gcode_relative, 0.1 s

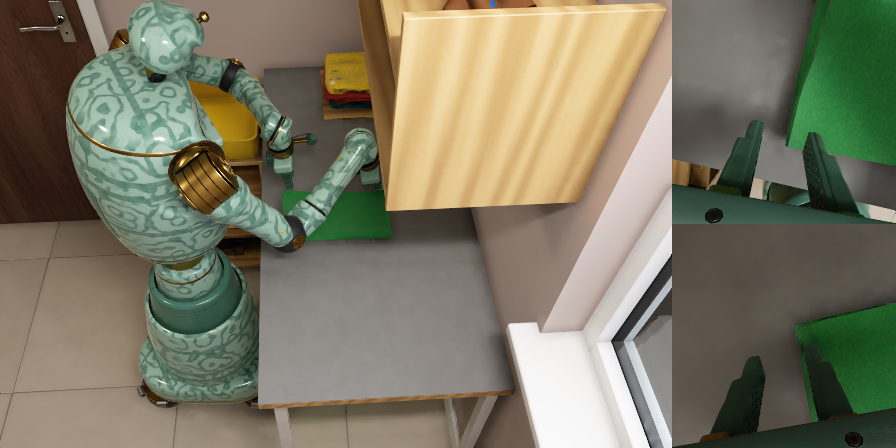R 555 -127 873, 37 14 -92, -42 -85 -31, 33. L 342 -6 875, 13 2 -99, -44 -89 -8, 33. Base. Camera -142 -1127 2193, 31 54 -78, 87 -49 0

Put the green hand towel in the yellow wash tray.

T1 G91 G1 X-1.2 Y-1.9 Z0.4
T2 G91 G1 X-0.7 Y-1.3 Z0.8
M100 (base) 0.9 1.7 0.1
